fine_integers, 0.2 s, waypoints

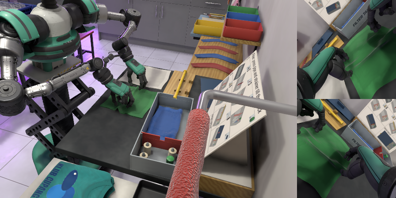R 452 -57 38, 0 1 -100, 95 32 1, 39, tips 15 20 124, 24 74 125, 6 74 125, -10 40 66, -22 39 60. L 431 118 35, 1 -1 -100, -100 8 -1, 40, tips 15 -19 124, 23 -74 125, 6 -74 125, -10 -40 66, -21 -39 60. Base. Camera 909 -796 664, -33 75 -57, 90 43 4
45222,-5725,3809,-18278,-25486,-226,3945,1508,1970,12435,2367,7444,12509,635,7386,12523,-985,4030,6630,-2163,3918,5980,43075,11845,3502,-21326,23013,-178,3982,1507,-1931,12427,2341,-7379,12501,618,-7448,12489,-966,-4006,6582,-2141,-3933,5983,0,0,0

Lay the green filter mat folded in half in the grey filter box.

45312,-5448,2373,-18405,-25417,-251,3949,1526,1965,12449,2371,7463,12512,632,7389,12527,-989,4098,6594,-2144,3921,5989,43236,11811,2066,-21309,23021,-217,4004,1542,-1896,12428,2337,-7386,12499,615,-7467,12494,-968,-4007,6563,-2123,-3935,5990,-6,12,2
